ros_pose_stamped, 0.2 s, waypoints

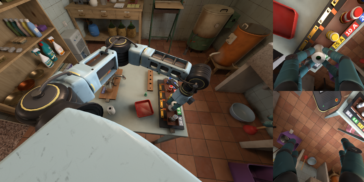R 388 -322 254, 0 0 -100, 38 93 0, 112, tips 19 -66 131, 19 66 131, -19 66 131, -19 -66 131. L 397 -11 90, 0 1 -100, 92 -38 0, 17, tips 19 17 130, 19 -16 130, -19 -16 130, -19 16 130. Base. Head 35 57. Camera 110 38 542, 44 31 -84, 57 -82 0
right_pose: {position: {x: 0.3876, y: -0.3220, z: 0.2543}, orientation: {x: -0.192, y: -0.981, z: 0.001, w: 0.000}}
right_gripper: {position: 0.1117}
right_thumb: {thumb_x: 0.0186, thumb_y: -0.0659, thumb_z: 0.1312}
right_index: {index_x: 0.0186, index_y: 0.0657, index_z: 0.1312}
right_middle: {middle_x: -0.0186, middle_y: 0.0657, middle_z: 0.1312}
right_ring: {ring_x: -0.0186, ring_y: -0.0657, ring_z: 0.1312}
left_pose: {position: {x: 0.3969, y: -0.0113, z: 0.0897}, orientation: {x: -0.831, y: -0.557, z: -0.001, w: 0.003}}
left_gripper: {position: 0.0172}
left_thumb: {thumb_x: 0.0185, thumb_y: 0.0170, thumb_z: 0.1305}
left_index: {index_x: 0.0186, index_y: -0.0164, index_z: 0.1303}
left_middle: {middle_x: -0.0186, middle_y: -0.0164, middle_z: 0.1300}
left_ring: {ring_x: -0.0186, ring_y: 0.0164, ring_z: 0.1304}
base: {forward: 0.0000, left: 0.0000, turn_left: 0.000}
head: {pan: 0.610, tilt: 0.995}

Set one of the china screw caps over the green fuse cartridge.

right_pose: {position: {x: 0.3879, y: -0.3220, z: 0.2542}, orientation: {x: -0.192, y: -0.981, z: 0.001, w: 0.001}}
left_pose: {position: {x: 0.3964, y: -0.0120, z: 0.0892}, orientation: {x: -0.963, y: -0.268, z: 0.003, w: 0.003}}
left_gripper: {position: 0.0022}
left_thumb: {thumb_x: 0.0179, thumb_y: 0.0089, thumb_z: 0.1279}
left_index: {index_x: 0.0196, index_y: -0.0025, index_z: 0.1252}
left_middle: {middle_x: -0.0176, middle_y: -0.0034, middle_z: 0.1249}
left_ring: {ring_x: -0.0176, ring_y: 0.0044, ring_z: 0.1262}
base: {forward: -0.0002, left: 0.0001, turn_left: 0.000}
